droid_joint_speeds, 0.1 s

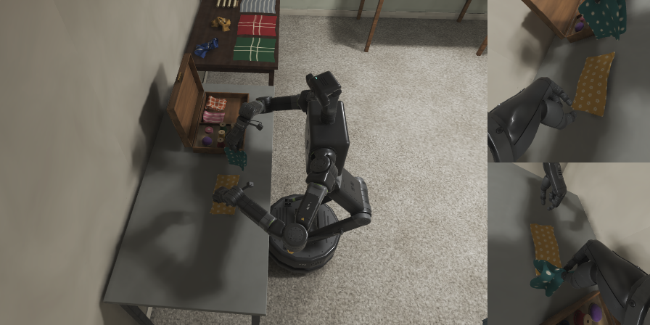R joints 62 23 -49 115 57 -91 21, 431 -7 996, 0 0 -100, 65 76 0, 0, tips 15 37 125, 17 50 125, 6 45 63, -10 43 56, -22 42 51. L joints 62 68 -61 108 88 -58 -13, 460 270 930, 0 0 -100, -67 74 0, 5, tips 15 -32 124, 16 -61 125, 7 -44 74, -9 -41 66, -21 -39 60. Torso joints 290. Base. Camera 281 1130 2336, 6 -62 -78, -100 -8 -2

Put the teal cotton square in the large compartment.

[-0.12, 0.28, 0.14, 0.47, -0.04, -0.20, 0.41, 1.00, 0.000, 0.000, 0.000, 0.000, 0.000, 0.000, 0.000, 0.000, 0.000, 0.000, 0.000, 0.000, 0.000, 0.000, 0.000, 0.00, 0.00, 0.00, 0.00, 0.00, 0.00, 0.00, 0.94, 0.000, 0.000, 0.000, 0.000, 0.000, 0.000, 0.000, 0.000, 0.000, 0.000, 0.000, 0.000, 0.000, 0.000, 0.000, 0.000, 0.000, 0.000, 0.00]
